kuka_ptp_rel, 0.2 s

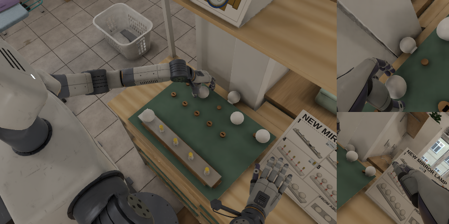R joints 21 85 -72 121 -50 -33 123, 443 -339 135, 46 10 -88, 86 19 47, 30, tips 55 104 75, 27 143 97, 4 153 102, -17 145 97, -40 123 85. L joints 37 21 -49 77 24 -57 28, 632 105 50, -1 0 -100, -97 25 1, 71, tips 15 -4 124, 24 -90 126, 6 -90 125, -10 -40 66, -21 -39 59. Torso joints 871. Base. Camera 135 -373 1022, 27 45 -85, 74 -67 -12

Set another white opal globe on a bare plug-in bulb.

R: PTP_REL {A1 0.01, A2 -0.02, A3 0.02, A4 -0.07, A5 -0.01, A6 0.07, A7 0.04}
L: PTP_REL {A1 0.02, A2 -0.08, A3 -0.02, A4 -0.17, A5 -0.02, A6 0.07, A7 -0.03}
L: GRIP(68.5)
L: SET_thumb({thumb_x -0.2, thumb_y -3.6, thumb_z -0.1})
L: SET_index({index_x -0.1, index_y 2.5, index_z 0.0})
L: SET_middle({middle_x 0.0, middle_y 3.3, middle_z 0.0})
